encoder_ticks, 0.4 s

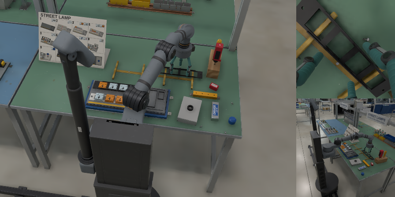R joints 1 22 62 43 -26 89 41, 677 -201 45, -1 0 -100, 100 -1 -1, 94. Torso joints 689. Base. Camera -783 -157 1453, 65 6 -76, 14 -99 3
2059,2302,2756,2542,1749,3063,2511,94,689,0,0,2048

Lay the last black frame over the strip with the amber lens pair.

2032,2337,2757,2572,1771,3013,2522,94,689,0,0,2048
